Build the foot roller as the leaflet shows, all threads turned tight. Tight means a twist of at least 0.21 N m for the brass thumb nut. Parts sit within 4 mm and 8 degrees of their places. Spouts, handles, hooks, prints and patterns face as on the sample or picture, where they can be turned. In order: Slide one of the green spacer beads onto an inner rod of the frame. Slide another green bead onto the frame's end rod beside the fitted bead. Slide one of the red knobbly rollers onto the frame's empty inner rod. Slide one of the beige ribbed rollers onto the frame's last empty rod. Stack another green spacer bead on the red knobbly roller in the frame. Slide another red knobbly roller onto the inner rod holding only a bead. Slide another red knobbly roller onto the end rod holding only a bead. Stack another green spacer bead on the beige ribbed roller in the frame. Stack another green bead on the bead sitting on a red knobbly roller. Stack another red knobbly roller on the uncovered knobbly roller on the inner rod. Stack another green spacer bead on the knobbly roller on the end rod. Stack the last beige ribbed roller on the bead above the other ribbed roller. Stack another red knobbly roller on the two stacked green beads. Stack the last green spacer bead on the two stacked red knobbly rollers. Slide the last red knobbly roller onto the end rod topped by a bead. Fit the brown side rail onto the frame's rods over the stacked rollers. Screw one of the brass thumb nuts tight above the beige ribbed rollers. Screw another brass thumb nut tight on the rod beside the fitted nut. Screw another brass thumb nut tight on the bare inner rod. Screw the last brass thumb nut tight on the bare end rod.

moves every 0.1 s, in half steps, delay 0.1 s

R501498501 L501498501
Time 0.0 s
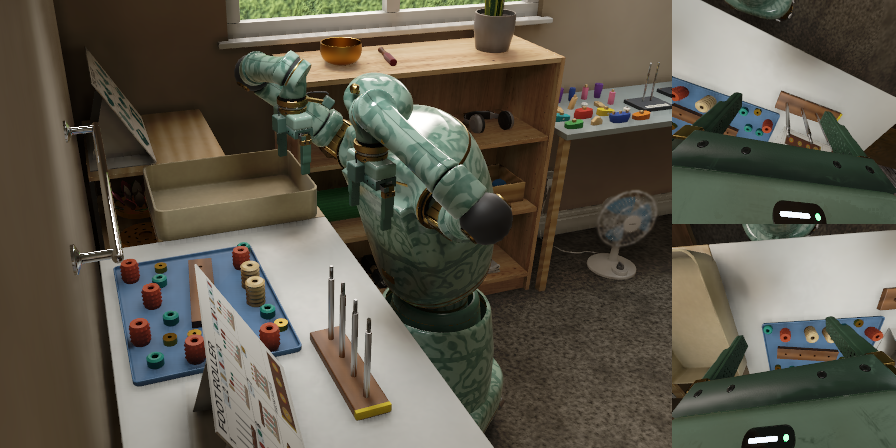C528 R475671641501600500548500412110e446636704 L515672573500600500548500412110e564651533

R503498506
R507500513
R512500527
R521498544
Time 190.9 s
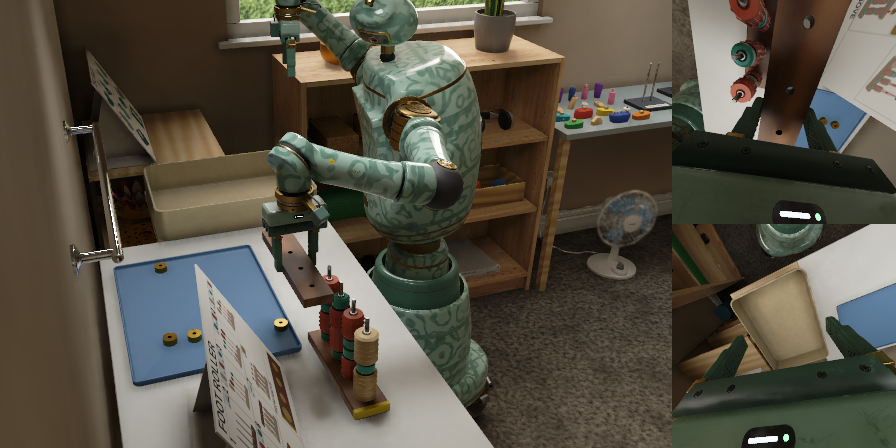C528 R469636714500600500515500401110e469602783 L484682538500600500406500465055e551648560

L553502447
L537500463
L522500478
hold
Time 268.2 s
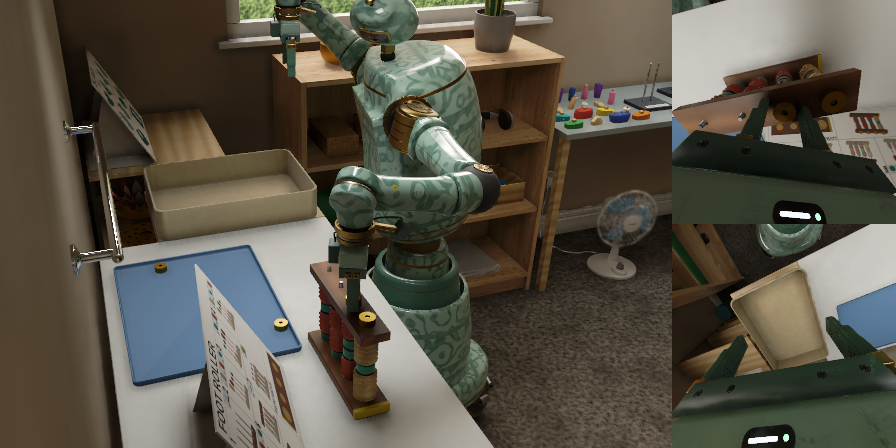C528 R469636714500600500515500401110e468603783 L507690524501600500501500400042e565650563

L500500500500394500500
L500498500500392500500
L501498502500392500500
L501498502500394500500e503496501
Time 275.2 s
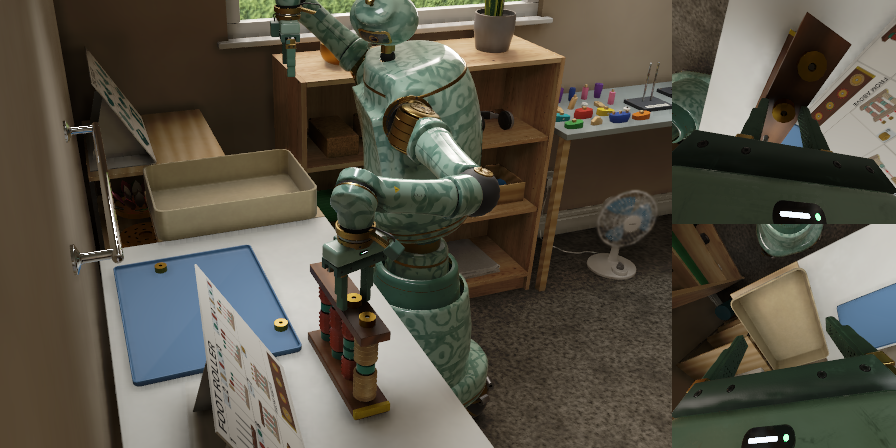C528 R469636714500600500515500401110e468603783 L507690524500600500431500427042e565652563

L500500500500396500500e503494501
L500500500500396500500
L500498500500396500500
L503498501500396500500e503494501
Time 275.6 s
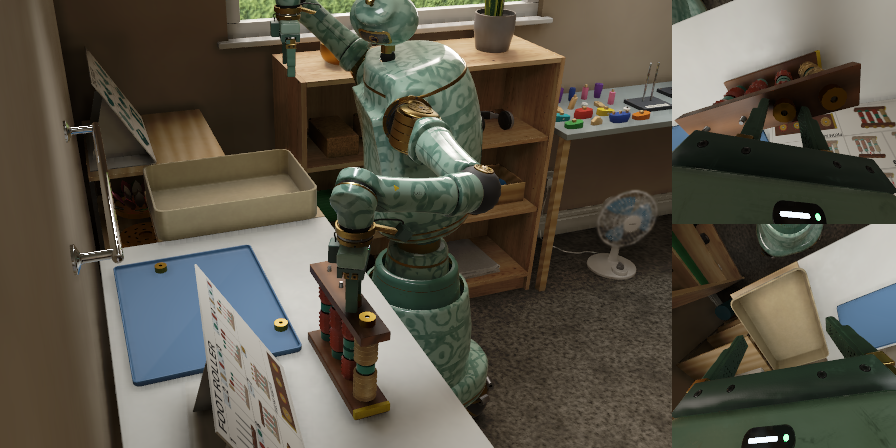C528 R469636714500600500515500401110e468603783 L507690524501600499493499400042e566651563

L501498502500396500500
L500500500500396500500
L500500500500396500500e500494500
L501498502501396502500
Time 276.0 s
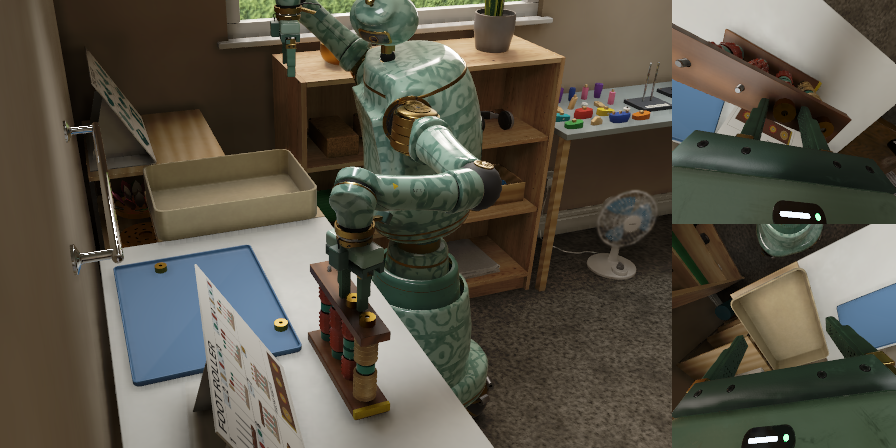C528 R469636714500600500515500401110e468603783 L507690524501600499565498424042e566649563

L501498502501396502500
L502500499500402500500
L502500499500438500500e500498500
hold
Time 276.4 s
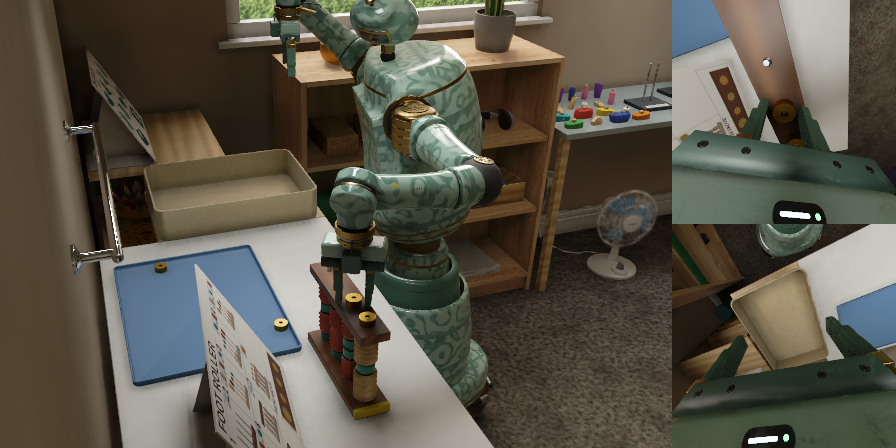C528 R469636714500600500515500401110e468603783 L507690524501600500600499497042e566647563

hold
L501498502500500500460
L501498502500500500460
L500498500500500500472
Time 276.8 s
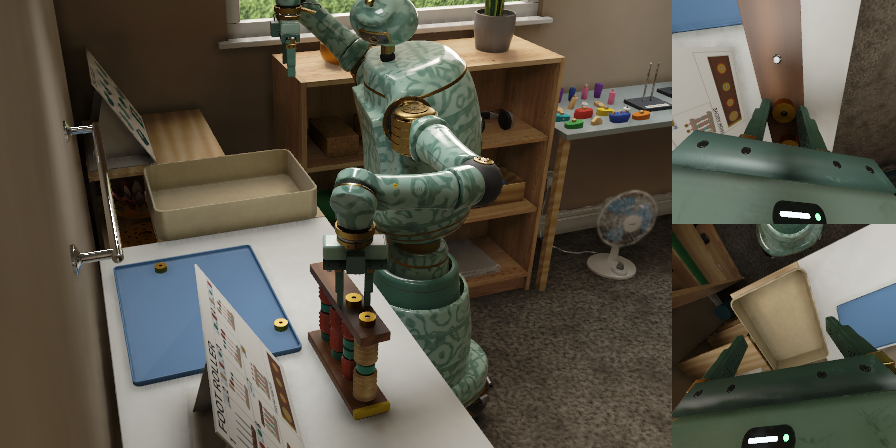C528 R469636714500600500515500401110e468603783 L507690524501600500600499501028e566647563

hold
L500498500500508500500
L500498500500544500500
L500498500500580500500
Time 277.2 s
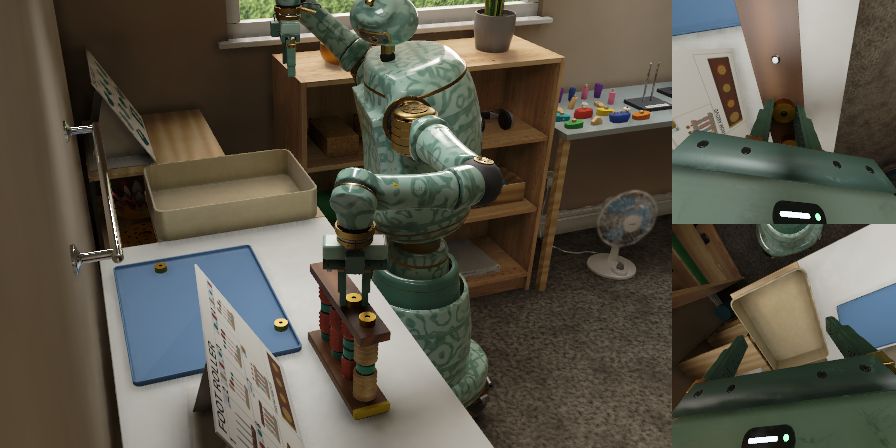C528 R469636714500600500515500401110e468603783 L507690524501600500600499494028e566647563

L500498500500598500500e496512498
L500498500500602500500
L500498500500602500500
L500498500500602500500
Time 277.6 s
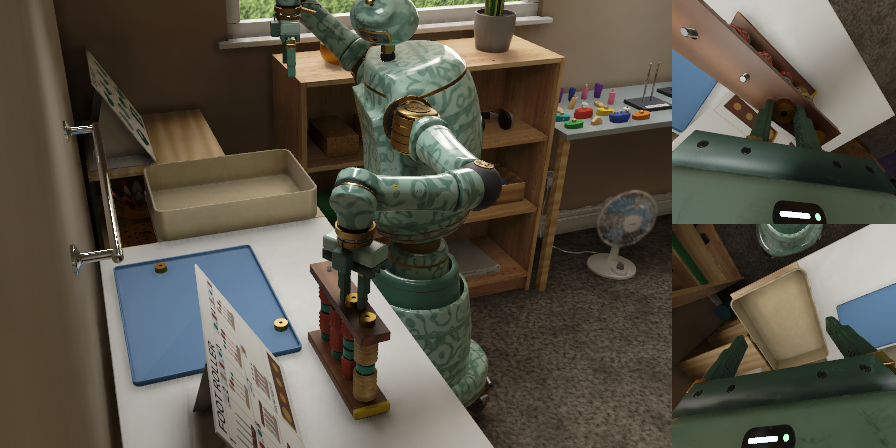C528 R469636714500600500515500401110e468603783 L507690524501600500571499429028e566649563

L500498500500602500500e496512498
L500498500500602500500
L500498500500602500500
L500498500500602500500
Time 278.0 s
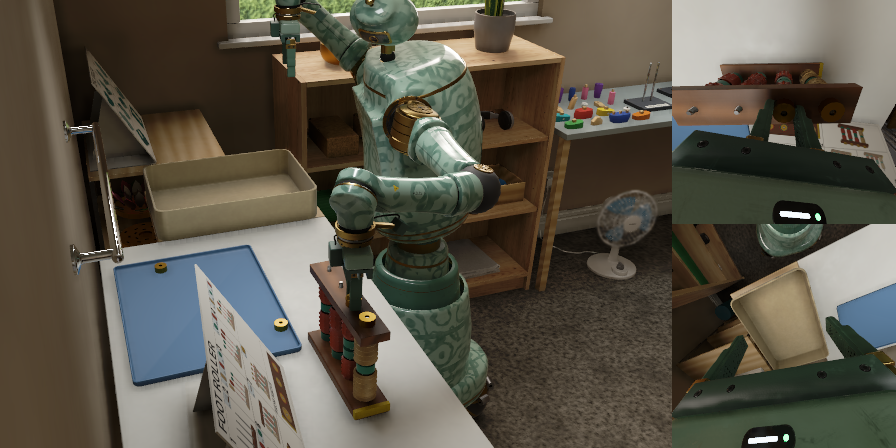C528 R469636714500600500515500401110e468603783 L507690524501600500502500400028e565651563

L500498500500602500500e499510498
L500498500500602500500
L500498500500602500500
L501498502500600500500e499510498
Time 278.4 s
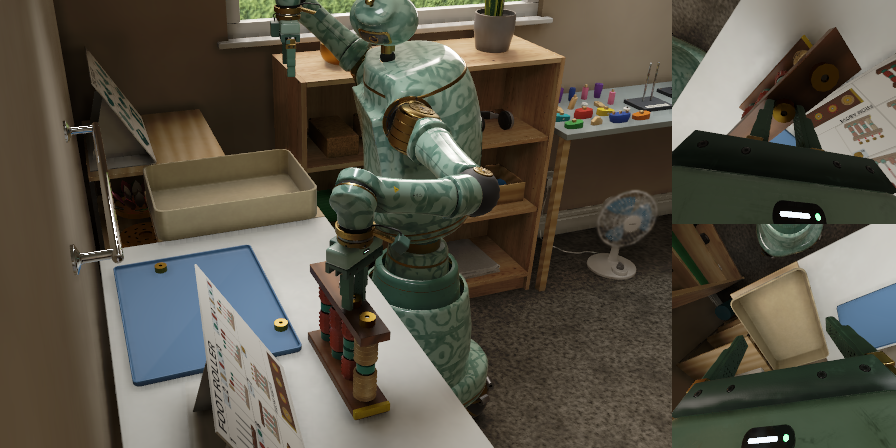C528 R469636714500600500515500401110e468603783 L507690524501600500425500434028e565652563

Re505494502 L501498502500602500500
L500498500500602500500
Re502496499 L501498502500602500500e497510499
L501498502500602500500
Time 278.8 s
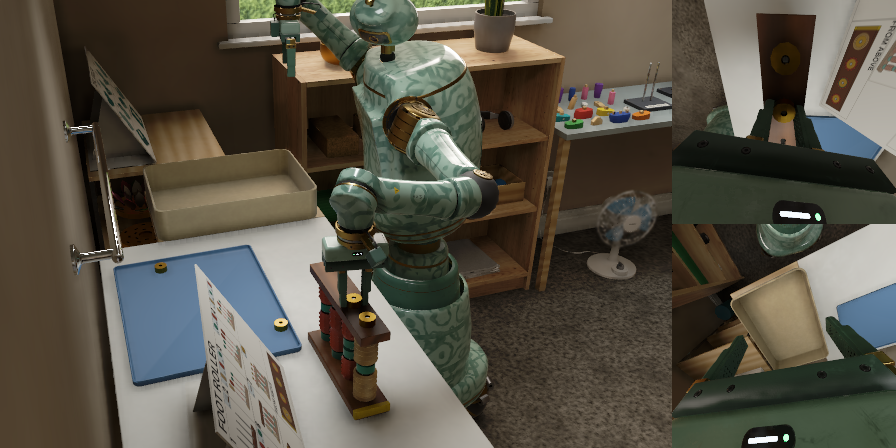C528 R469636714500600500515500401110e469602783 L507691524501600500400501494028e565654563

L501498502500602500500
L501498502500602500500e497512502
L501498502500602500500
L501498502500602500500
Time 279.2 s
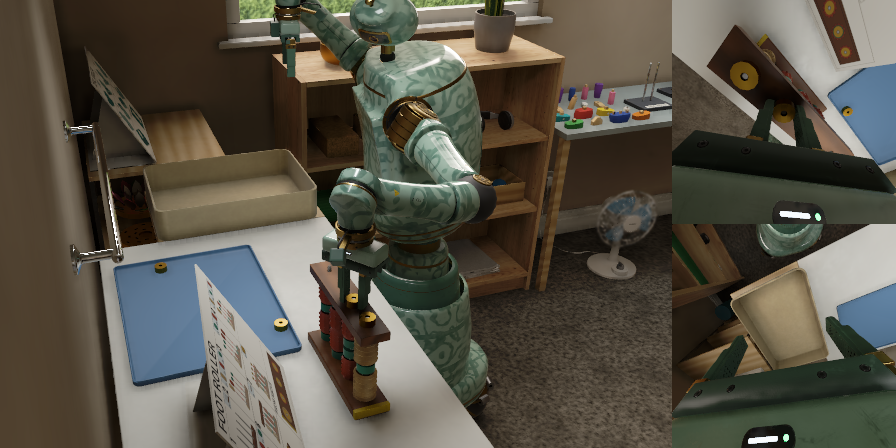C528 R469636714500600500515500401110e469602783 L507691524501600500431500572028e564657563

L501500502500602500500
L501500502500594500500e493512499
L501498502500560500500
L500498500500524500500
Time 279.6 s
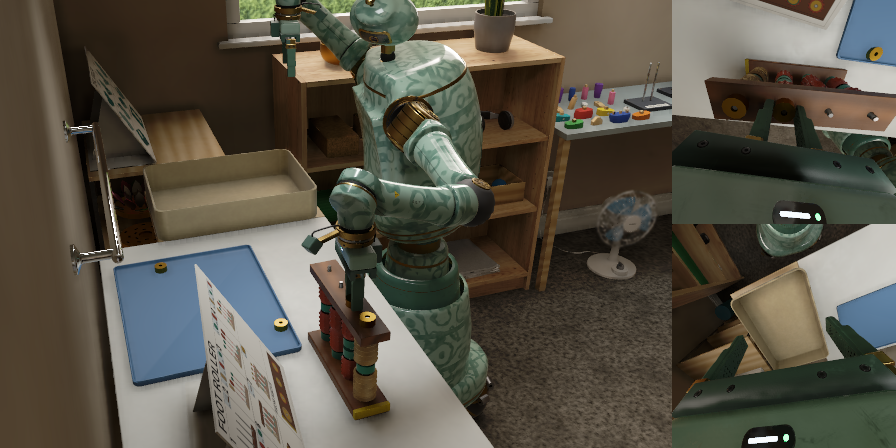C528 R469636714500600500515500401110e469602783 L507691524501600500483500599030e563658563

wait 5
L500498500500502500510
L500498500500502500509
hold
hold
hold
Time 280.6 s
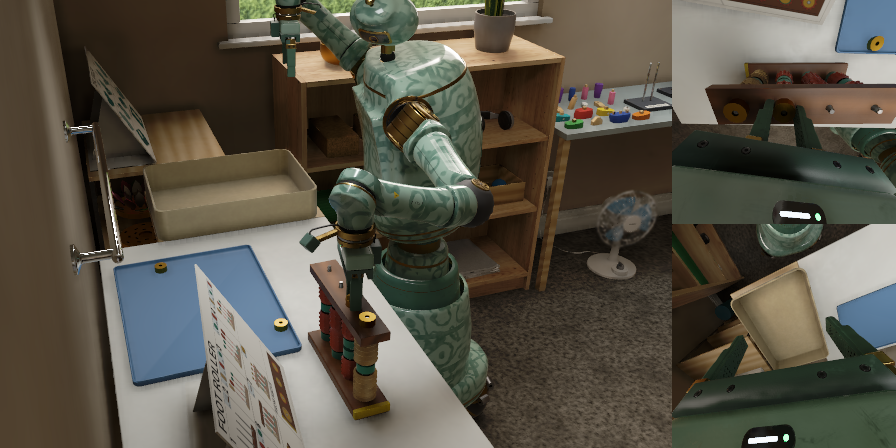C528 R469636714500600500515500401110e469602783 L507691524501600500488500599029e563658563

hold
L501500502
L501500502
hold
hold
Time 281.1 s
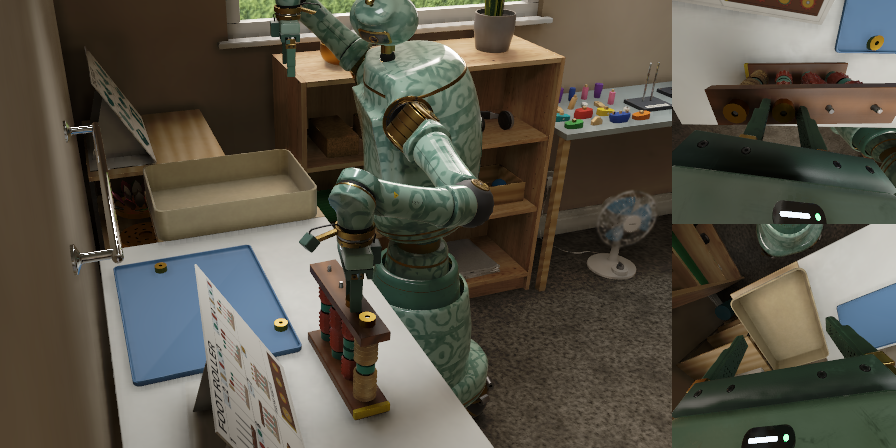C528 R469636714500600500515500401110e469602783 L507691524501600500488500599038e563658563

L500488500
L501476502500498500500
L498458508500486500500
L491448517500470500500
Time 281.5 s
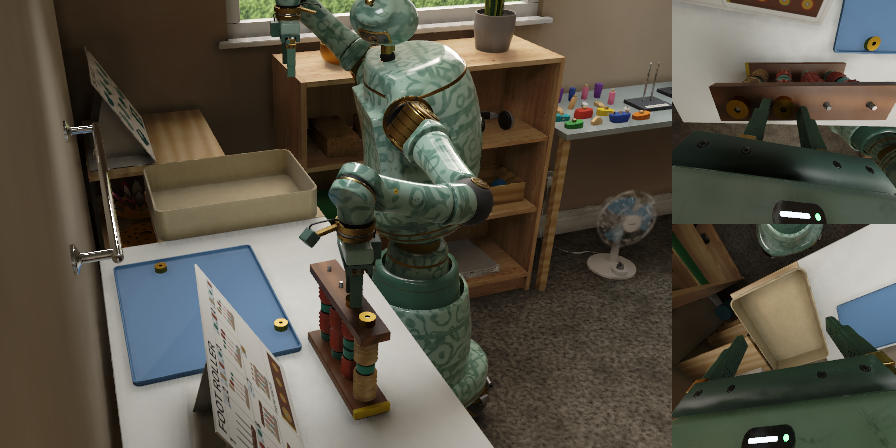C528 R469636714500600500515500401110e469602783 L507687524501600500486500599038e563657562

Re499500498 L479460532500442500500e498464497
L469480547500414500500e500468500
L466492554500402500500
L466494554500398500500
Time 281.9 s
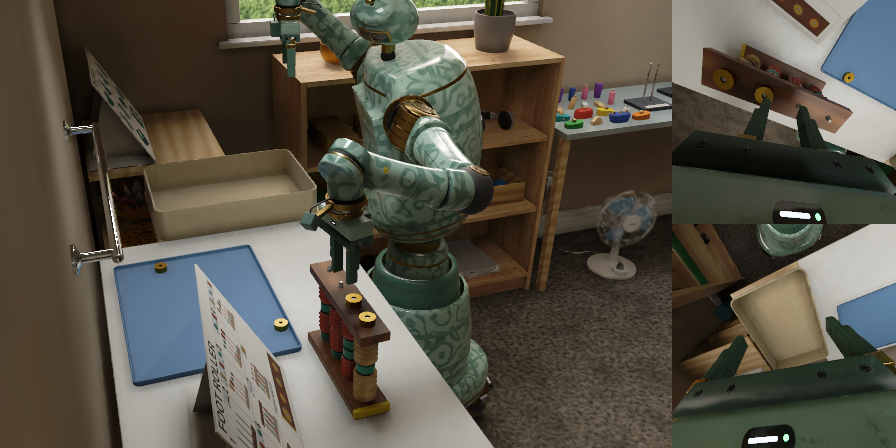C528 R469636714500600500515500401110e468602783 L501680533501600499433501574038e562650562

L468496553500398500500
L466496554501398502500
L466496554501398502500
L468496553502398499500
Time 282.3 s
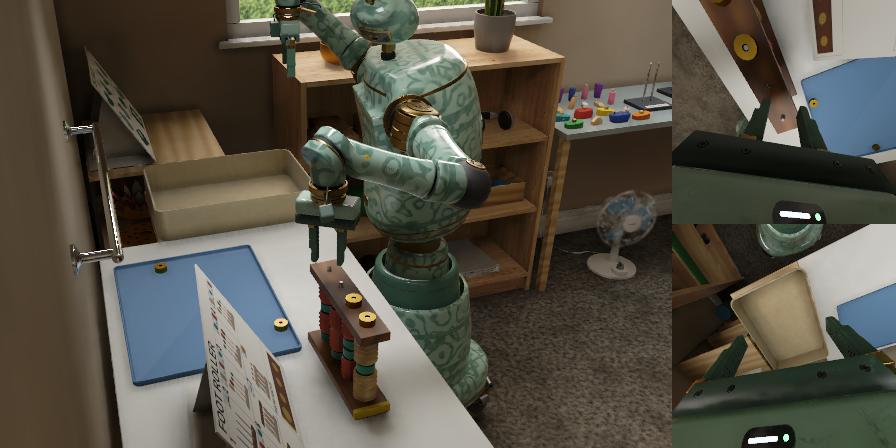C528 R469636714500600500515500401110e468602783 L494679543500600499401501517038e560648561

L468496553502400499500
L466502554500400500500
L463524549500398500500
L460550543501400502500
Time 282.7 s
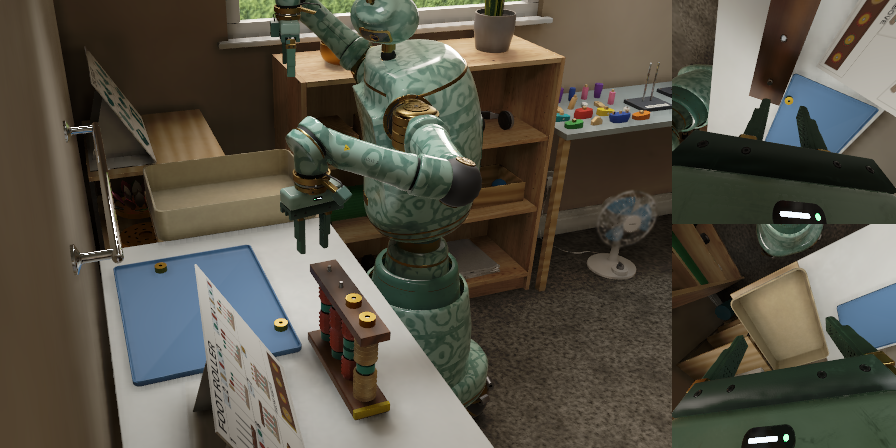C528 R469636714500600500515500401110e468602783 L487680555501600499417500445038e556646561

L460572534501410502500
L460586527500422500500
L463592523500430500500
L465594520501434502500
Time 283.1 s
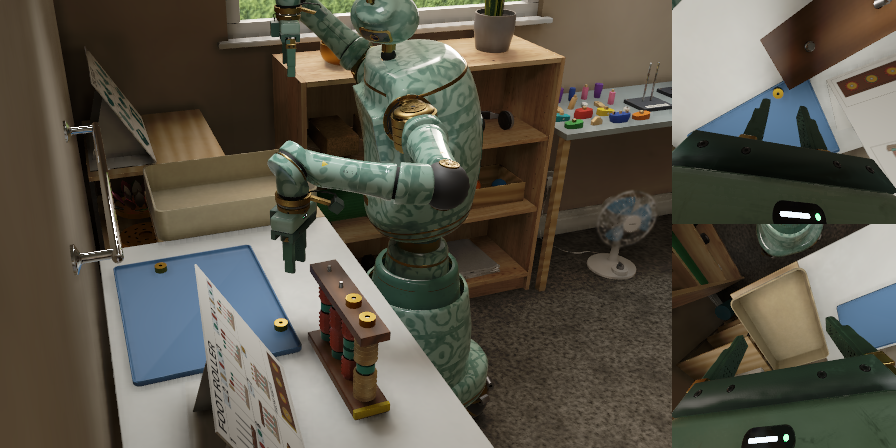C528 R469636714500600500515500401110e468602783 L477699563502600499473500404038e548648560

L466594517499436503500
L468594516498440501500
L477586513500454500500
L486572508501472502500
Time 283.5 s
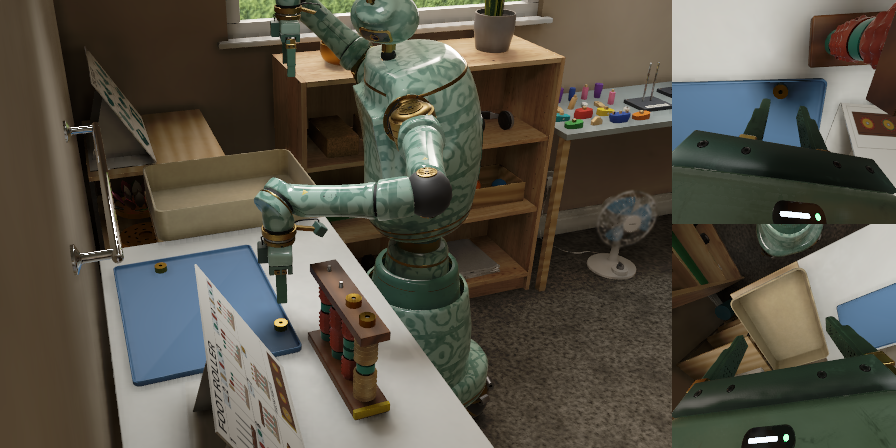C528 R469636714500600500515500401110e468602783 L470719566502600500515499401038e540653560

L494550501499486503500
L497530499
L500514500
hold
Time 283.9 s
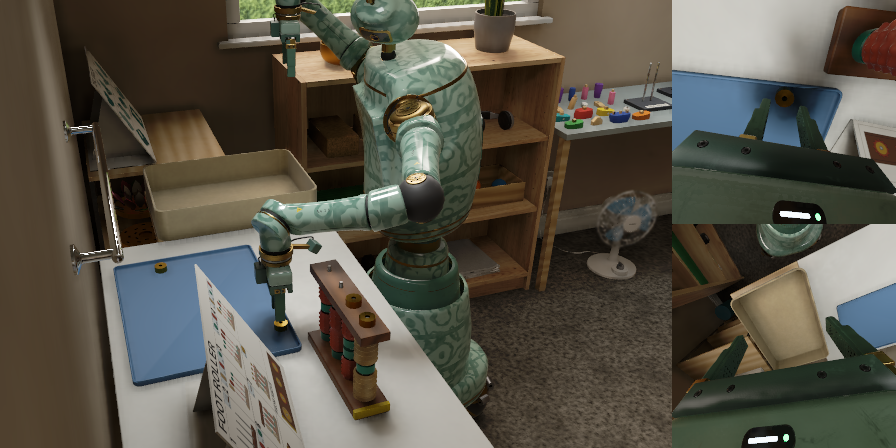C528 R469636714500600500515500401110e468602783 L469727567501600500521499402038e539654560

hold
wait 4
L502508499500498500500
L502520499
L500528500
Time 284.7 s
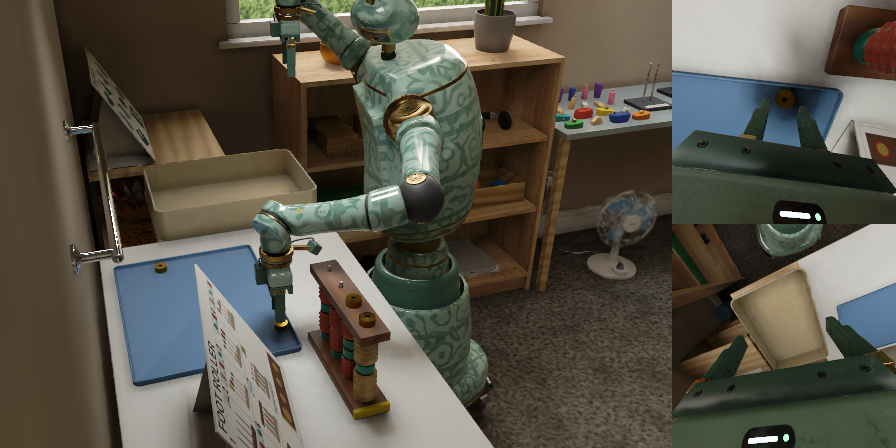C528 R469636714500600500515500401110e468602783 L469728567501600500522499402038e538655560

L500532500
L500526500
L501514502
L501504502
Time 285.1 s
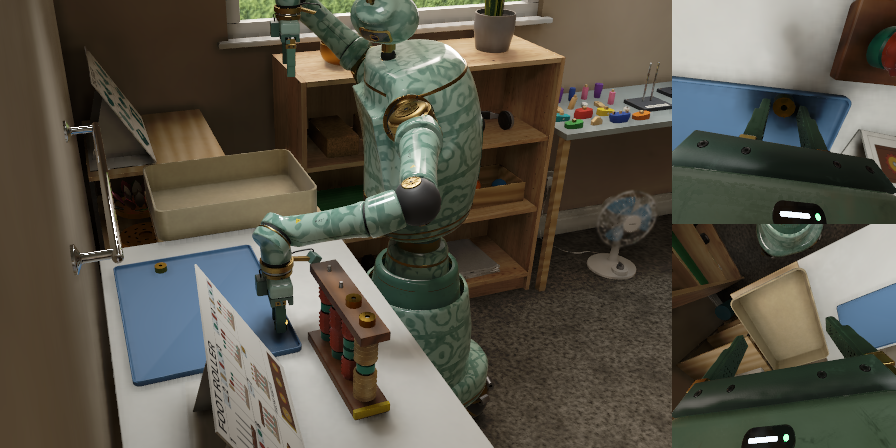C528 R469636714500600500515500401110e468602783 L469734566501600500522499402038e537657560

hold
hold
L500500500500500500462
hold
hold
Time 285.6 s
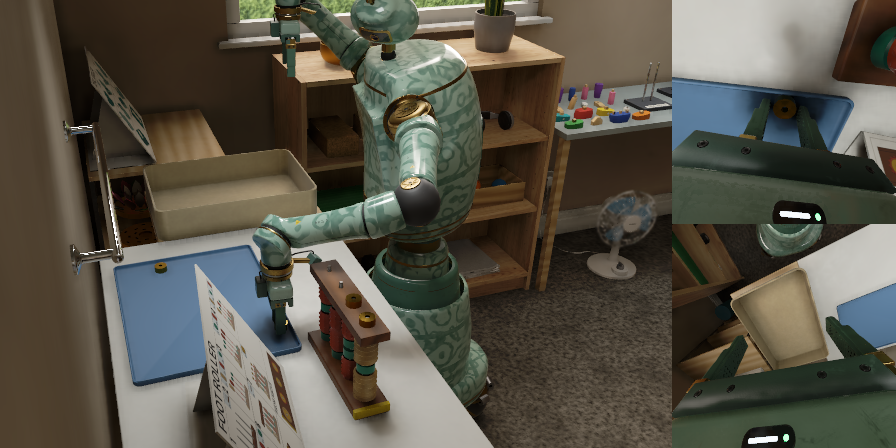C528 R469636714500600500515500401110e468602783 L469735567501600500522499402028e537657561

hold
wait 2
L502488499
L502472499
L503448501501498502500
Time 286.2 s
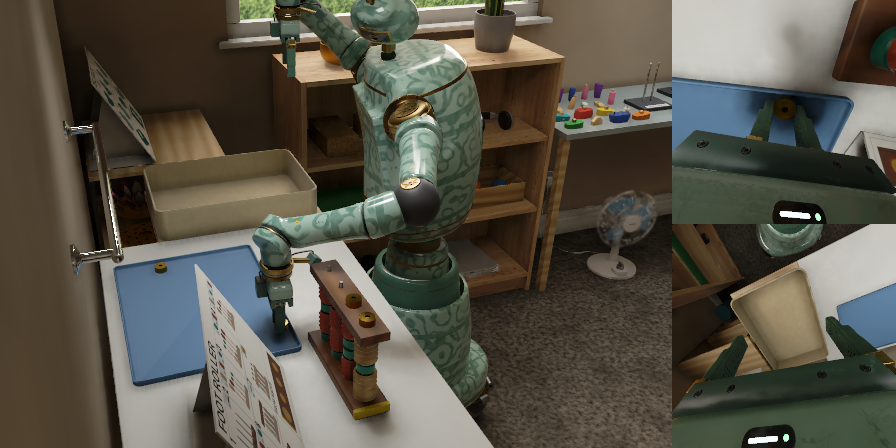C528 R469636714500600500515500401110e468602783 L470733566501600499522499402028e538656560

L501424502
L502406499
L503396498500498500500
L509392492499492507500
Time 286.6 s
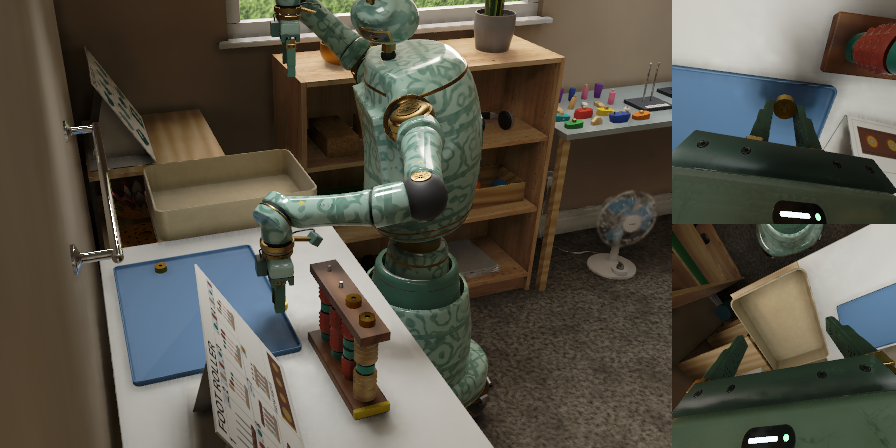C528 R469636714500600500515500401110e468602783 L470716566500600500523500403028e542652560

L515394487501486513500
L523404480503478521500
L531416473506470527500
L542426465511454524500
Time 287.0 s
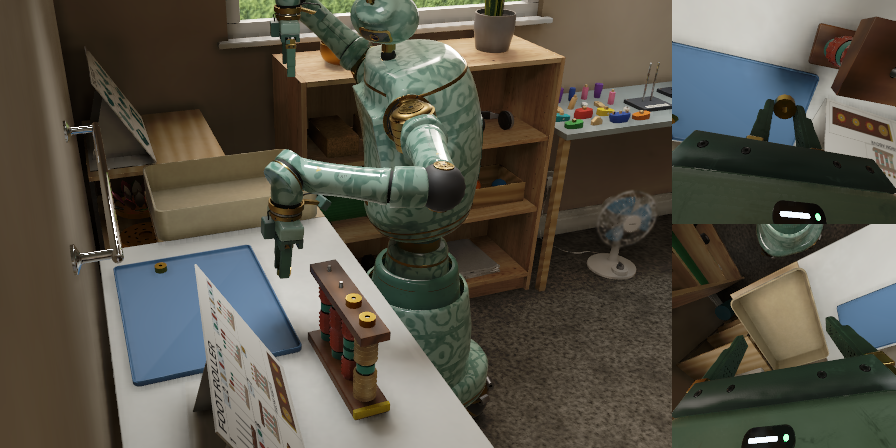C528 R469636714500600500515500401110e468602783 L473697563490599500533503406028e550648560

L551436455514436517500
L556452450518418508500e559492515
L559468446521404497500
L559482446521400488500
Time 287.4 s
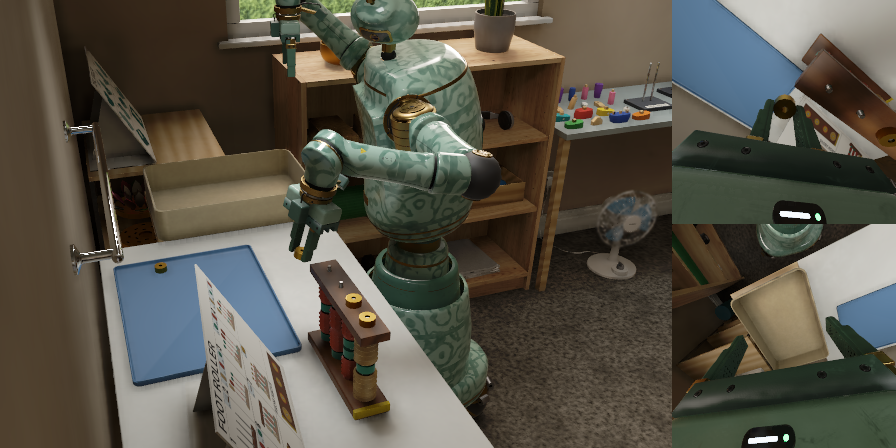C528 R469636714500600500515500401110e468602783 L483683554476597500571518431028e566644563

L555492448518402483500
L551498453514404480500
L549502456511410480500e496486500
L545502461505418481500
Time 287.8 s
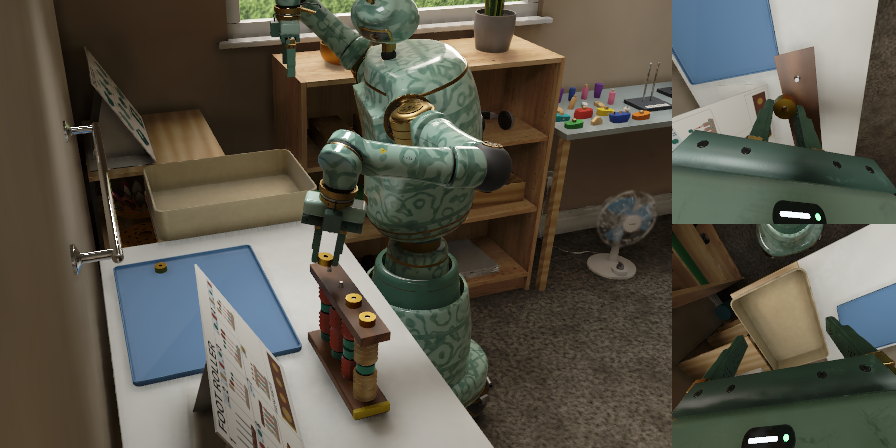C528 R469636714500600500515500401110e468602783 L496681542489599500599511508028e570639565

L536502466502430483500
L526500476500450488500
L515500487501470493500
L509500495501486497500
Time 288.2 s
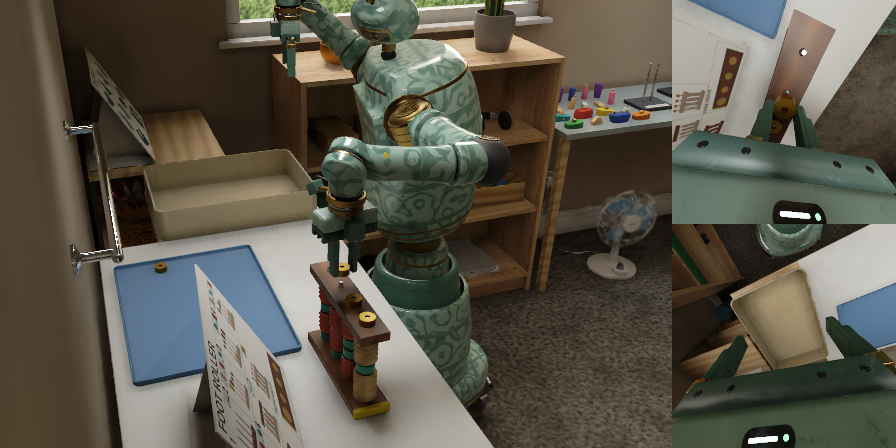C528 R469636714500600500515500401110e468602783 L503681536500600499587501549028e569637565

hold
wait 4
L500498500
hold
hold
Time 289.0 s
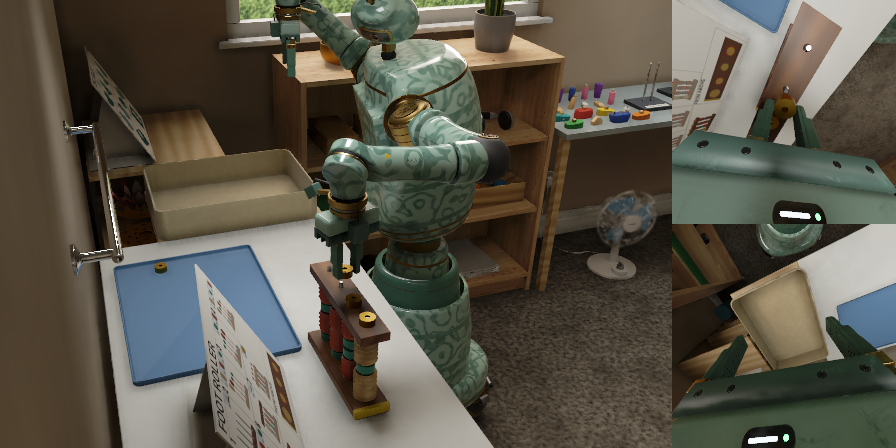C528 R469636714500600500515500401110e468602783 L504682535501600499584500555028e569636565

L499502503500492500500
L498504505500482500500
L498506508500474500500
L498508508500470500500
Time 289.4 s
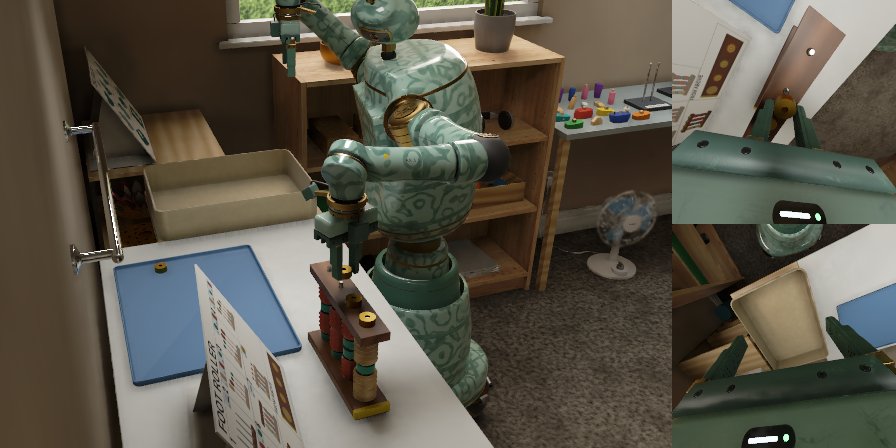C528 R469636714500600500515500401110e468602783 L503682536501600499578500562028e569636565

L496510509500468500500e500500500
L496512509500470500500e500502500
L497514506500480500500
L499514503
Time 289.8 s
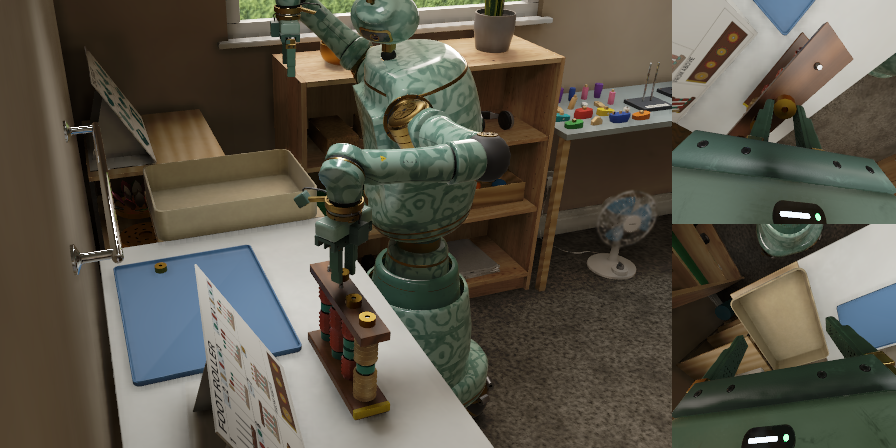C528 R469636714500600500515500401110e468602783 L503685537501600499563500578028e569635565

L501512502500498500500
L502510499
L502508499
L500506500
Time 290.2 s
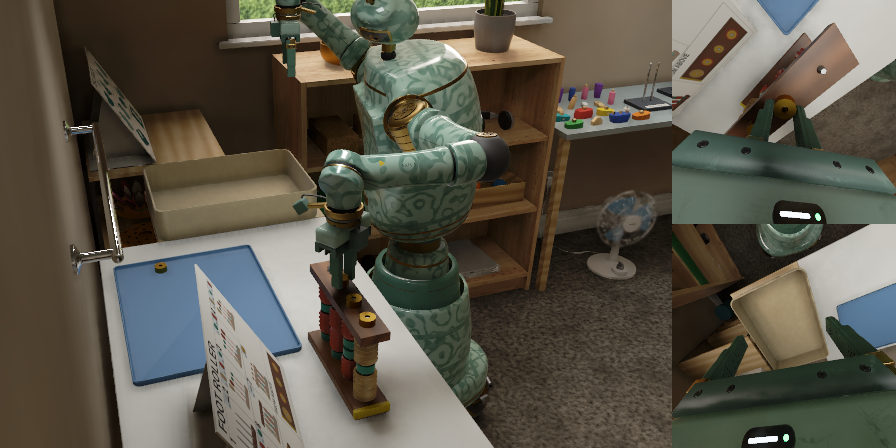C528 R469636714500600500515500401110e468602783 L503688537501600499561500579028e569635565

hold
L500502500
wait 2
L499502498500544500500
L496502498500590500500e498518497
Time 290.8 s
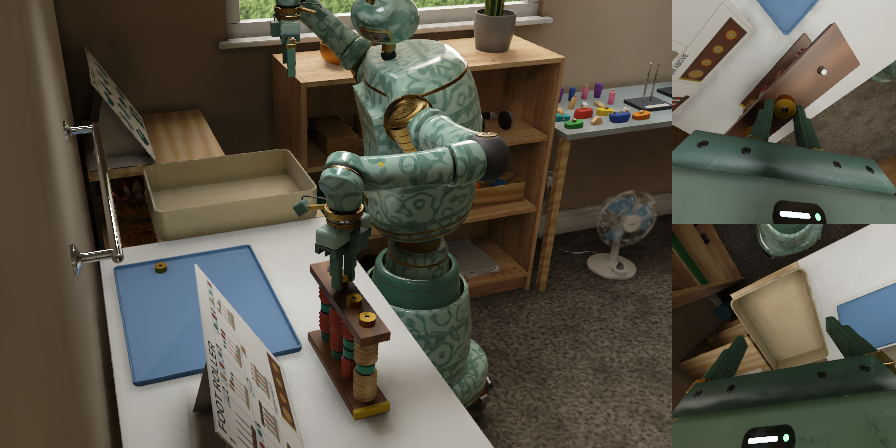C528 R469636714500600500515500401110e468602783 L503688537501600499564500577028e569636565

L496502498500608500500
L495502498500608500500
L496502500500610500500e495520496
L496502500500610500500
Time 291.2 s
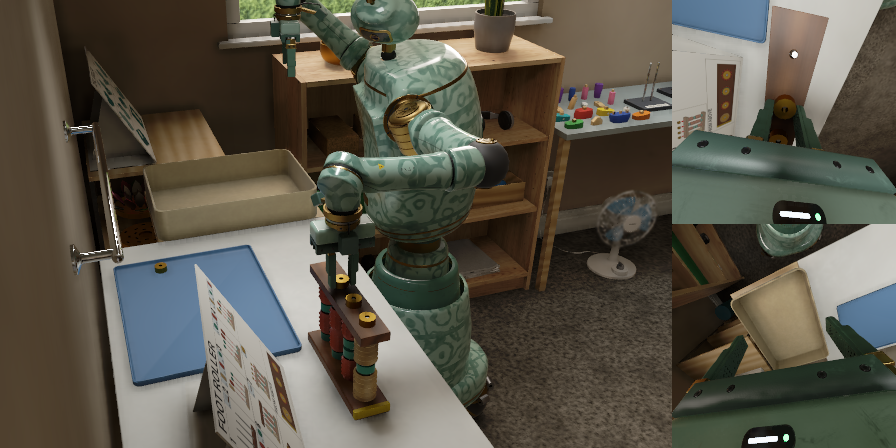C528 R469636714500600500515500401110e468602783 L502689537501600499598499519028e568638564

L496502500500610500500
L497502502500610500500
L497502502500608500500e496516498
L498502504500608500500
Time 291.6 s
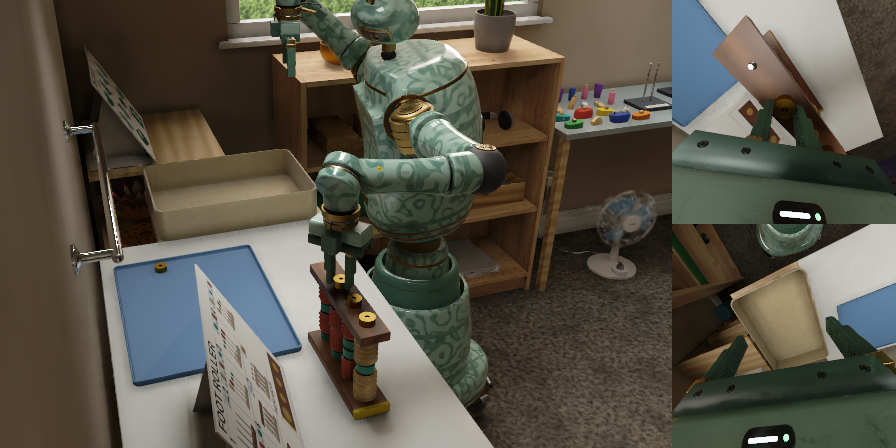C528 R469636714500600500515500401110e468602783 L501689537501600499575499434028e567642563

L498502504500610500500
L498502504500610500500
L498502505500610500500e496514498
L500502504500610500500
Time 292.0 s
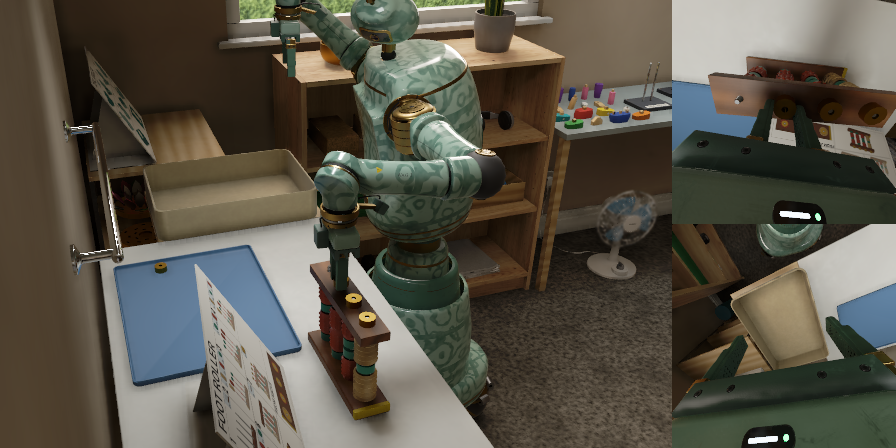C528 R469636714500600500515500401110e468602783 L501689538501600499513499401028e567644563

L500502504500608500500
L502502503500608500500
L502502503500610500500e503514501
L504502502500610500500
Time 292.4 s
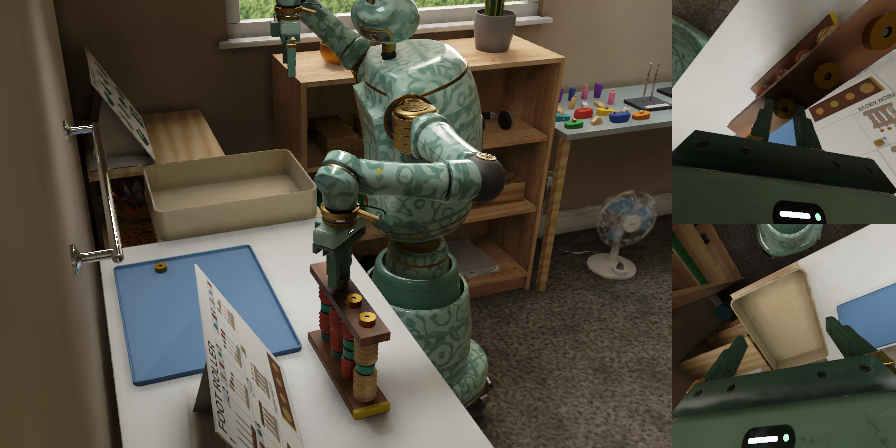C528 R469636714500600500515500401110e468602783 L501689539501600500437500422028e567646563

L504502502500608500500
L504502502500608500500
L504502500500610500500e499516498
L504502500500608500500
